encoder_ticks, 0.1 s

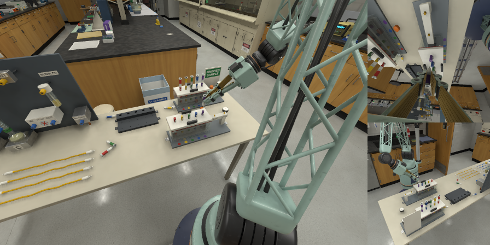R joints 51 24 124 46 64 -148, 513 -242 246, 32 64 -70, -90 44 -1, 13. Torso joints 11. Base. Camera 51 170 682, 61 -35 -71, -50 -87 0
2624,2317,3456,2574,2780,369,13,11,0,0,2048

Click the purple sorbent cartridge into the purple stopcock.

2623,2334,3461,2570,2766,356,0,11,0,0,2048
